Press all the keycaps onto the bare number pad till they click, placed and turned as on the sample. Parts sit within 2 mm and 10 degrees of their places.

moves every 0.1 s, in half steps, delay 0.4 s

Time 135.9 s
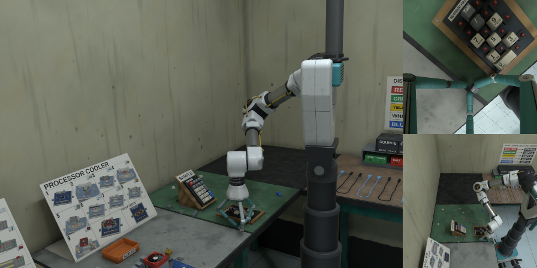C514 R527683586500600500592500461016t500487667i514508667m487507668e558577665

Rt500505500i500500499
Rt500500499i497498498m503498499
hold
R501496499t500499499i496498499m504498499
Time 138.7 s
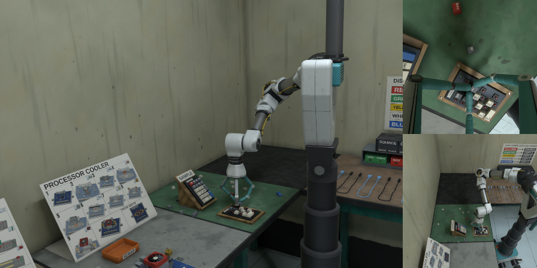C514 R529676625500600499581500442009t500496666i514507668m488506668e583562687

R499508496
R499506496
R500506497
R501506499
hold
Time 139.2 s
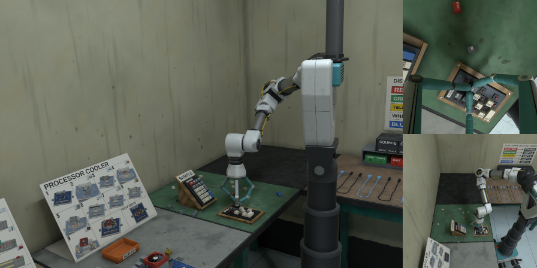C514 R530676625500600499582500443009t500496666i514507668m488506668e582562687

hold
hold
hold
Rt500498500i497500499m502500500
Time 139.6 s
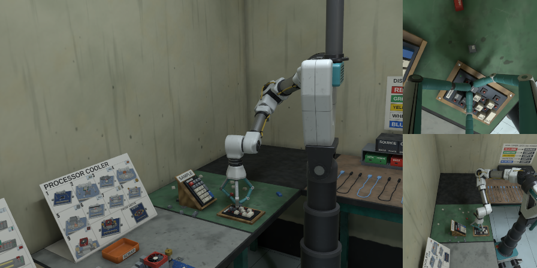C514 R529678625500600499583500444009t500496666i514507667m487506667e582563687

Rt500493501i499501500m500501500
Rt500488501i501502500m497503501
Rt500489501i502502500m496503501
Rt500493500i502502500m496503500
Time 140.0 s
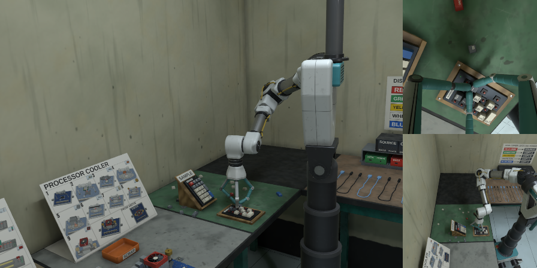C514 R529678625500600499583500444009t500496666i514507667m488505667e582563687

Rm498501500
R500496497
R500492497
R502490496
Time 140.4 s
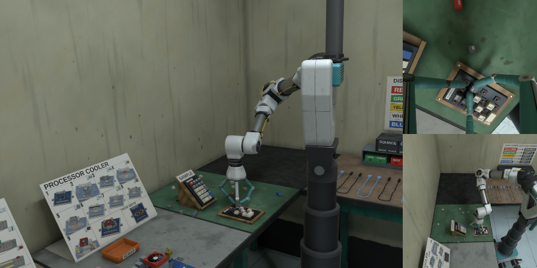C514 R529678625500600499583500444021t500484668i515508667m485508668e582563687

R507488493
R509490495
R507494496
hold
R502498496
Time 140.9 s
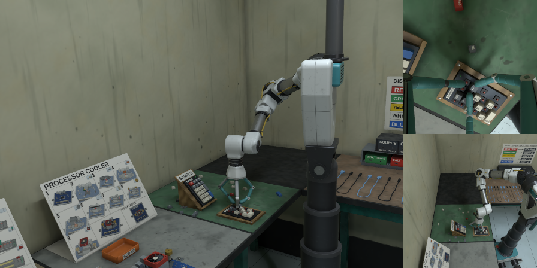C514 R529677625500600499583500444023t500482667i516509667m484509667e582563687

hold
hold
hold
R504498496t500503500i498499500m503499500
R509498495t500505500i496497500m504498500
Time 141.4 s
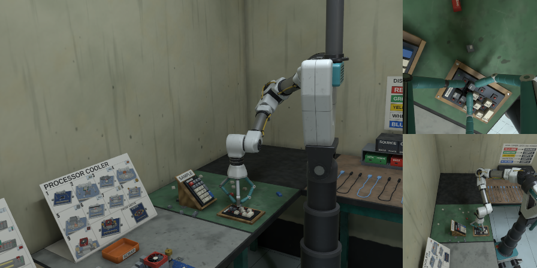C514 R530676624500600499583500444023t500482667i516509667m484509667e583562687

R509498495m504498500
Rt500505500i496498500m504498500
R503502497t500505500i496498500m504498500
R500504497t500505500i496498500m504498500
R500508497t500505500i496498500m504498500
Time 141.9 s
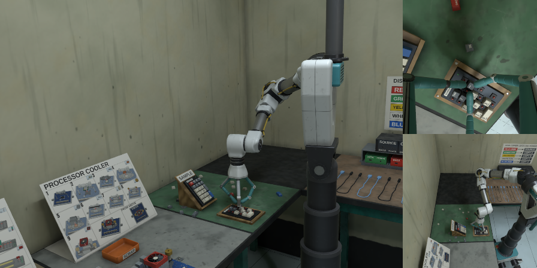C514 R531676624500600499583500444016t500486667i513507667m487507667e583562687

R500508497t500505500i496498500m504497500
R501512499t500501500i496498500m504497500
R504514496t500499500i496497500m504497500
R504514496t500501500i499499500m501499500
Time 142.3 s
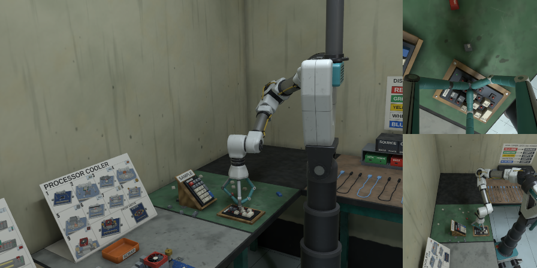C514 R531677624500600499583500444005t500492667i508505667m492505667e583563687

Rt500504498i497498498m503499498
R503506497501500499500t500507497i494497497m506497497
R504500496t500507497i493496497m507496497
R504492496
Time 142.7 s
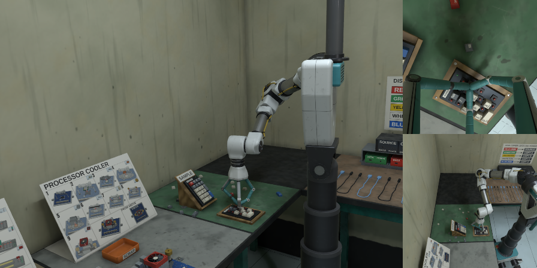C514 R531678624500600499583500444000t500493667i506503667m494502667e583563687

R506486495m507497497
R504486496
Rt500506497
Ri493496496
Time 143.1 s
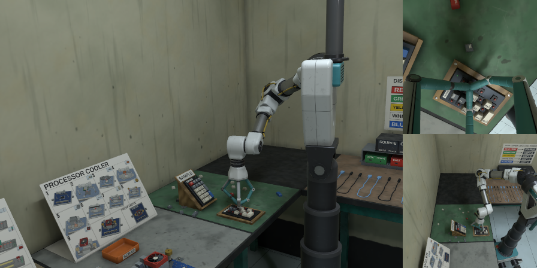C514 R531678624500600500583500444000t500494667i505503666m495502666e583564687

R500498497
hold
R501498499
R501492513500502500500t500502498i496498497m504499497
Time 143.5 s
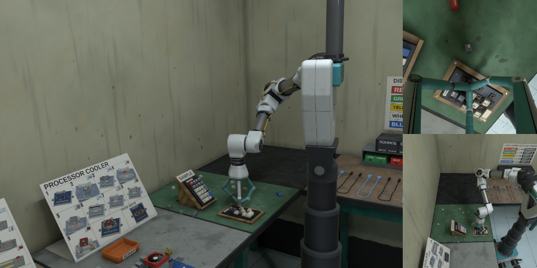C514 R532676624500600500583500444000t500495667i505503667m495502667e583563687

R500484533500506500500t500491500i506504500m494504500
R498482565500512500500t500485500i516509501m485510501
R498488595500516500500t500485501i517510501m483510501
R497494617500520500500t500487501i512507501
R498498627500522500500
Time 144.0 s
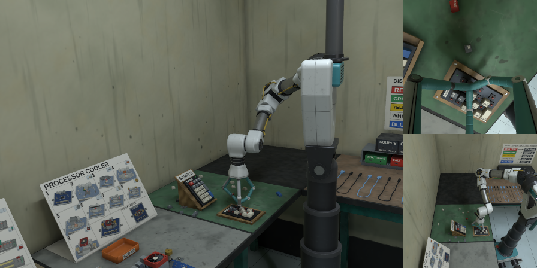C514 R531676625500600500582500443000t500495667i505503667m494502667e583563687

R497498631501522501500
R495496633501522501500
R497496631501522499500e539470513
R498496633501522499500e531474510
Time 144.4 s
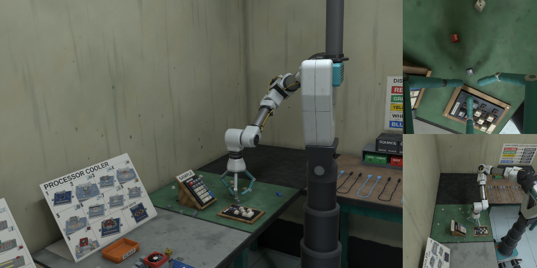C514 R531674642500600500576499435037t500476667i522513667m478513667e592557691

R495498633500522500500e524476508
R498498633501522501500
R497496631501522501500
R497496629503522500500
